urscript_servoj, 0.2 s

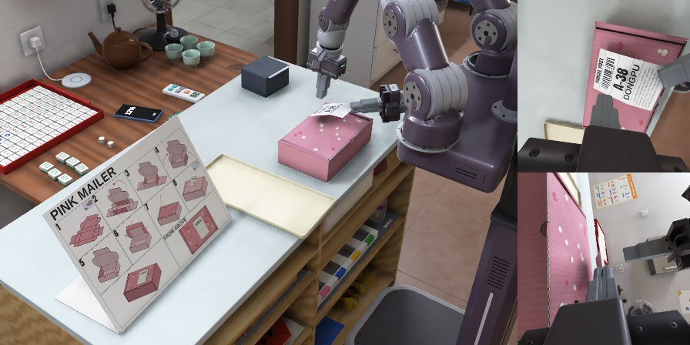R joints 12 40 84 79 -52 -99 -105, 368 -78 130, 77 63 -10, 11 2 99, 0. L joints -31 46 -1 103 -6 26 -54, 450 -29 172, 10 0 -99, -99 1 -10, 0. Torso joints 787. Base. Camera -316 1322 1074, 47 -64 -61, -81 -59 -1
servoj([0.2129, 0.6993, 1.4708, 1.3831, -0.9115, -1.7316, -1.8390]) # right
rq_move(255) # right
servoj([-0.5349, 0.8054, -0.0131, 1.7965, -0.1082, 0.4617, -0.9500]) # left
rq_move(255) # left
set_torso([0.787])
set_base([0.000, 0.000, 0.0000])

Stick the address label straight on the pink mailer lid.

servoj([0.0307, 0.7123, 1.4785, 1.3838, -0.7410, -1.8060, -1.8038]) # right
servoj([-0.5372, 0.8055, -0.0132, 1.7962, -0.1086, 0.4616, -0.9474]) # left
set_base([0.000, 0.000, -0.0001])
